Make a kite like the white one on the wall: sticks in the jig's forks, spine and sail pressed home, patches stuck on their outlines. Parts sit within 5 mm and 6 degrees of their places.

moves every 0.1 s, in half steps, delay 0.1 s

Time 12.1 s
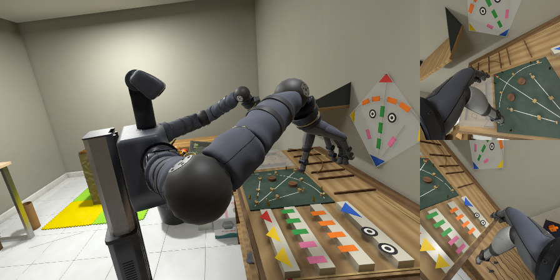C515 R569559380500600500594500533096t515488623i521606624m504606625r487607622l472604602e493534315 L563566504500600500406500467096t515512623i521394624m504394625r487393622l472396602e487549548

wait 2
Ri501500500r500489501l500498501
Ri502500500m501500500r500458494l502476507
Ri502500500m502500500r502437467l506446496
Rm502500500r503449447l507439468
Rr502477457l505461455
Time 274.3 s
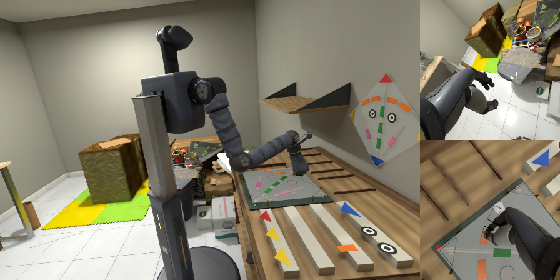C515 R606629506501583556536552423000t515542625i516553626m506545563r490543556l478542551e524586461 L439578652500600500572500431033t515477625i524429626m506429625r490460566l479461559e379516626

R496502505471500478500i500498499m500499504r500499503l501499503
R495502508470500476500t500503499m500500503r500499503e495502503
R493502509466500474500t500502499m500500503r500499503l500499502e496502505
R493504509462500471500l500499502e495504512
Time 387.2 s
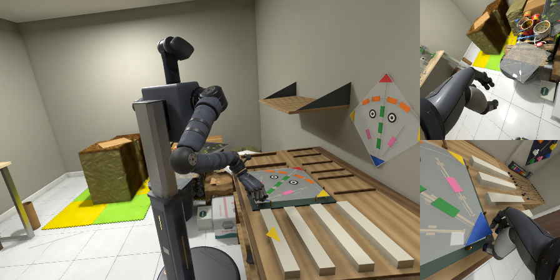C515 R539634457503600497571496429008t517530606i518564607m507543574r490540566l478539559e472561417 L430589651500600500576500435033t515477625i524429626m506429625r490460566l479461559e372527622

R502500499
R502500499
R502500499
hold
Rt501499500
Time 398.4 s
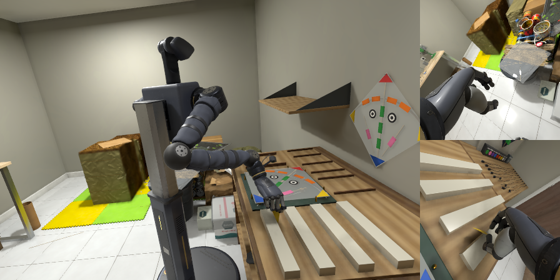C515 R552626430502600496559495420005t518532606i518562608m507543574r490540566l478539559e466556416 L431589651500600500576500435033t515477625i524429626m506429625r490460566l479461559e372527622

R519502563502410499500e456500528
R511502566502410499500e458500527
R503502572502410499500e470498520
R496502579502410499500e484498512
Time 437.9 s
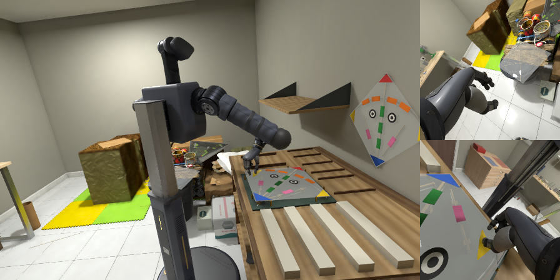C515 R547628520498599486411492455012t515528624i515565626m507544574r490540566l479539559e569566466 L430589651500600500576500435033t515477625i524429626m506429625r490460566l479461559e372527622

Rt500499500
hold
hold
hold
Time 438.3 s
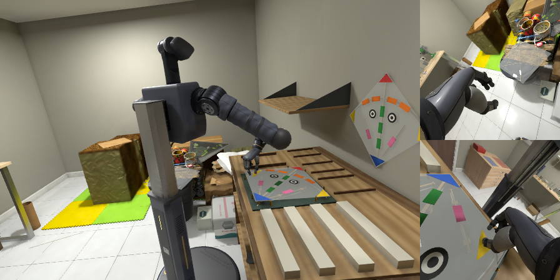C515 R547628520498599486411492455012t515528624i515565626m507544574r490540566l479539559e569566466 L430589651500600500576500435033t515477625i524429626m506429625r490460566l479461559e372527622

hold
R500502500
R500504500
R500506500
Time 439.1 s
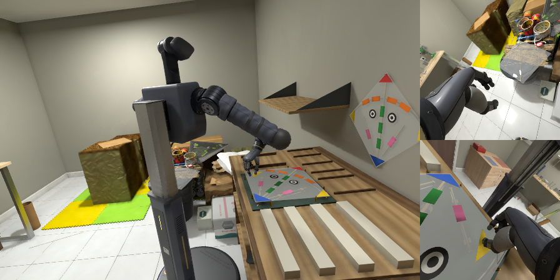C515 R547630520498599486411492455012t515528624i515565626m507544574r490540566l479539559e569567466 L430589651500600500576500435033t515477625i524429626m506429625r490460566l479461559e372527622

R499504498
R500502500
hold
hold
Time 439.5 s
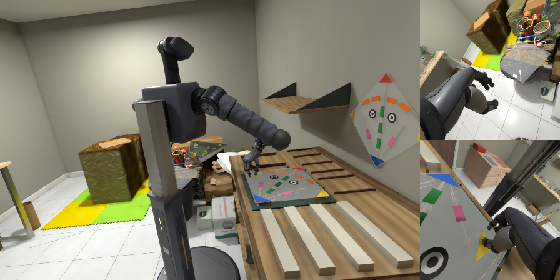C515 R547630520498599486411492455012t515527624i515565626m507544574r490540566l479539559e569567466 L430589651500600500576500435033t515477625i524429626m506429625r490460566l479461559e372527622

R500500500 Lt501500500
Lt515494500i501490501m500495501r500500501
Lt540475493i502465497m500477504r500502514l500502505
Lt550455477i503440482m499444496r496476546l497494528
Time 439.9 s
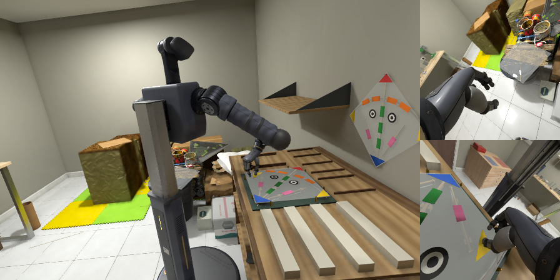C515 R547631520498599486411492455012t515527624i515565626m507544574r490540566l479539559e569567466 L430589651500600500576500435033t518476625i524427626m506428626r490460567l479461559e372527622

Lt536441461i502443474m498430480r492425548l487460544
Lt503440455i500468480m498448477r492396513l477425525
Lt487460470i499488489m499473480l482428500
Lt489484489i500495495m499495495r501473487l496455483
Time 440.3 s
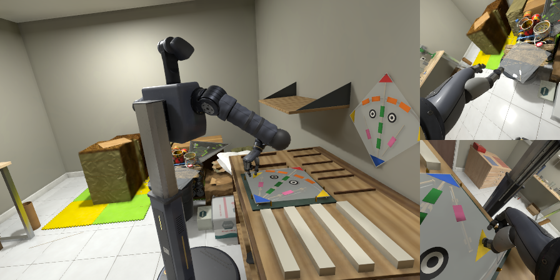C515 R547631520498599486411492455012t515527624i515565626m507544574r490540566l479539559e569567466 L430589651500600500576500435040t571415587i527363604m505357612r483392620l463425605e372527622

Lt495499502i501500500m500509508r501498498l500485489
Lt496508510i502512510m500550522r502529516l502503503
Lt489515515i503517514m501595499r505578507l508544516
Lt480520515i502522515m501594452r507596468l516578494
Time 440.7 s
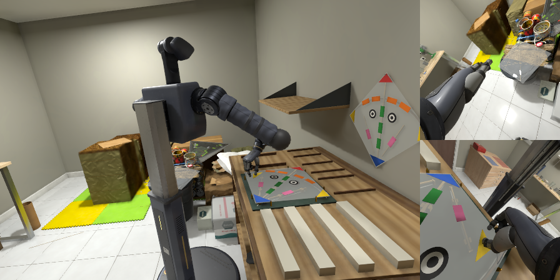C515 R547631520498599486411492455012t515527624i515565626m507544574r490540566l479539559e569567466 L430589651500600500576500435020t558400579i527363604m504367618r483368609l459381590e372527622

Lt478515510m500556441r505568443l517571461
Lt486509504i500510505r502523449l515535454
Lt494503500i499507503l506505472
Lt499503500m500499494l499499492
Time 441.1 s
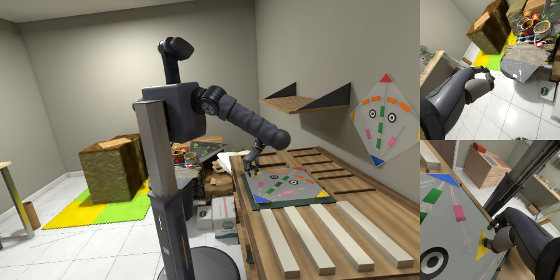C515 R547631520498599486411492455012t515527624i515565626m507544574r490540566l479539559e569567466 L430589651500600500576500435000t533420595i529386619m505461569r490463563l478463561e372527622

Li493497499r500500499l500500496
Li496484492
Lr500500501
Li501487492
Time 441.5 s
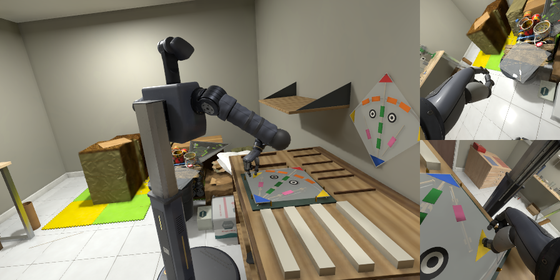C515 R547631520498599486411492455012t515527624i515565626m507544574r490540566l479539559e569567466 L430589651500600500576500435000t533422595i524382618m505459564r490463560l478463556e372527622

Li501491493
Li501492493
Li501493493
Li501492492
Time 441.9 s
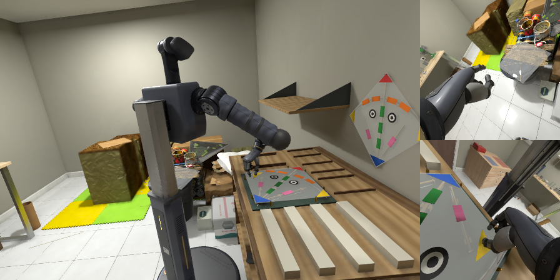C515 R547631520498599486411492455012t515527624i515565626m507544574r490540566l479539559e569567466 L430589651500600500576500435000t533422595i525367608m505459564r490463561l478463555e372527622

Li501491491
hold
hold
Li500499498
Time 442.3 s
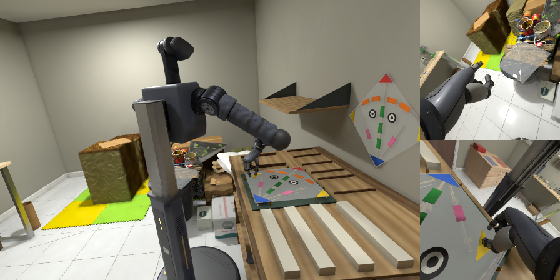C515 R547631520498599486411492455012t515527624i515565626m507544574r490540566l479539559e569567466 L430589651500600500576500435000t533422595i527356597m505459564r490463561l478463555e372527622

L502502499498502501500
L505504497496506500500i500498497
L509506495494510501500i501496495
L512506493489512502500
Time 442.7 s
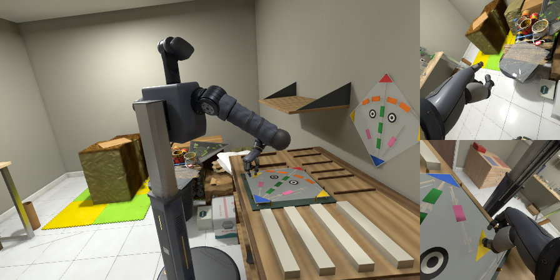C515 R547631520498599486411492455012t515527624i515565626m507544574r490540566l479539559e569567466 L431590651500600498573499432000t533422595i526357597m505459564r490463561l478463555e372527622

L516510491486516504500
L519512489485522502500i500501500
L522514487482526501500i500501501
L523514484479530503500i500502502
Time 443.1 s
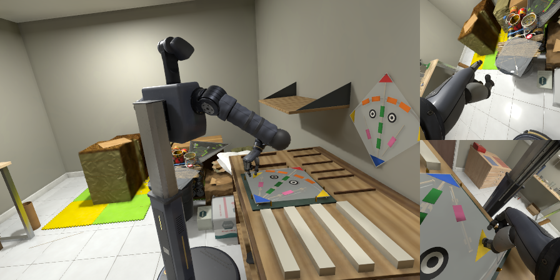C515 R547631520498599486411492455012t515527624i515565626m507544574r490540566l479539559e569567466 L435592648497599488564493424000t533422595i527355595m505459564r490463561l478463555e374528623

L527516482477534504500i500501502
L532518479476538503500
L533518478473540502500
L534518475472544503500i500500499
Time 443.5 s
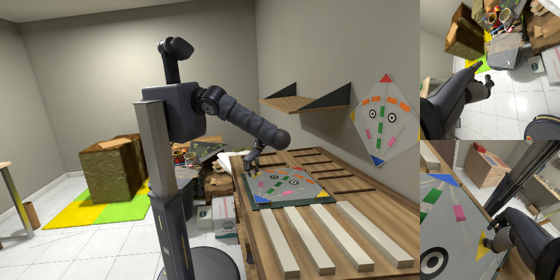C515 R547631520498599486411492455012t515527624i515565626m507544574r490540566l479539559e569567466 L440595644489596473543480412000t533422595i527356597m505459564r490463561l478463555e377530625

L536518474472550500500
L537516471471554498500i500498497
L540516469471556498500i500496495
L541516471470558497500
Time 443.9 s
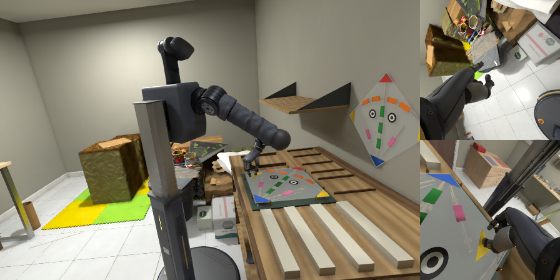C515 R547631520498599486411492455012t515527624i515565626m507544574r490540566l479539559e569567466 L448599637476588460509461409000t533422595i527357598m505459564r490463561l478463555e381532627

L543514470472562496500i500497497
L543512467473566493500i500501500
L543512467473568490500i500502502
L545512469474568487500i500502502
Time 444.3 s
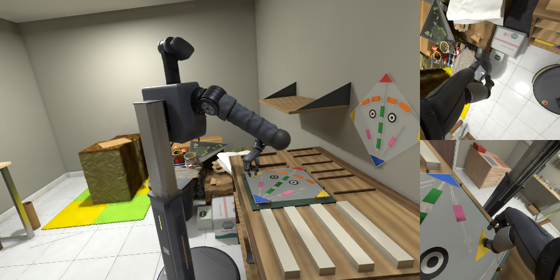C515 R547631520498599486411492455012t515527624i515565626m507544574r490540566l479539559e569567466 L456601631459580457467443424000t533422595i527355595m505459564r490463561l478463555e387534629

L546512468476570486500
L547512470476572484500
L550510471479572480500
L553508471481572476500
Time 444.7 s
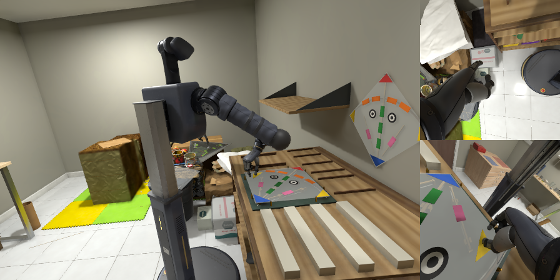C515 R547631520498599486411492455012t515527624i515565626m507544574r490540566l479539559e569567466 L467604624447579470427439469000t533422595i527357597m505459564r490463561l478463555e396539631

L553508471485572474500e531512505
L554510473487572470500e533510504
L556508474489572469500e533510504
L558508473491570468500e532514502
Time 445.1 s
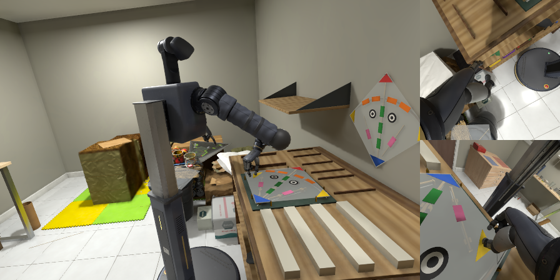C515 R547630520498599486411492455012t515527624i515565626m507544574r490540566l479539559e569567466 L479606619453587489413455518000t533422595i527357597m505459564r490463561l478463555e403541632

L561506473493566465500e533516501
L564504474496564461500e532516500
L564502474497562460500e531516498
L564500474500560461500e531514498
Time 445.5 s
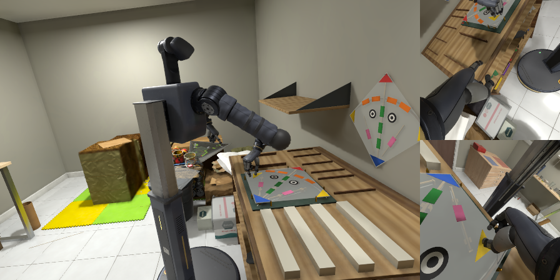C515 R547630520498599486411492455012t515527624i515565626m507544574r490540566l479539559e569567466 L494608613476597503423479560000t533422595i527357597m505459564r490463561l478463555e410545632

L565500473503556459500e531514498
L566498475505552458500e528514497
L565496476505548458500e530514496
L563494477505546458500e527512495
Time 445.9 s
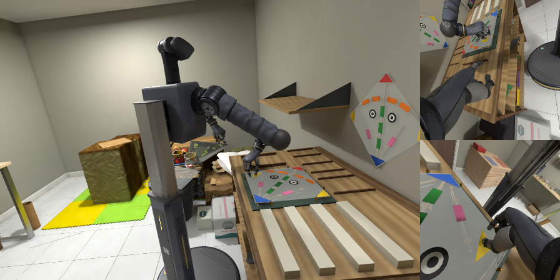C515 R547631520498599486411492455012t515527624i515565626m507544574r490540566l479539559e569567466 L507607609505599509445495583000t533422595i527357597m505459564r490463561l478463555e416547632

Rt500500501 L560492476508542458500e527512495
L559490477511538459500e525512495
L556490476509534460500e525512495
L552488478510532462500e522510494
